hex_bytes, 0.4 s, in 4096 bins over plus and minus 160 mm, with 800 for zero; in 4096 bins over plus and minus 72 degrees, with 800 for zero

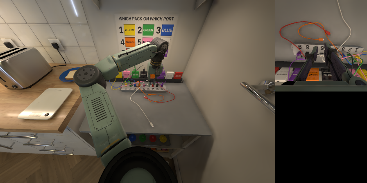R 98 408 501, -5 100 3, -100 -4 -5, 20. Base. Head 1 45. Camera 529, 0 70 71, 100 0 0

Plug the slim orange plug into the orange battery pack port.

81A8609367F7821347D53800800800800800
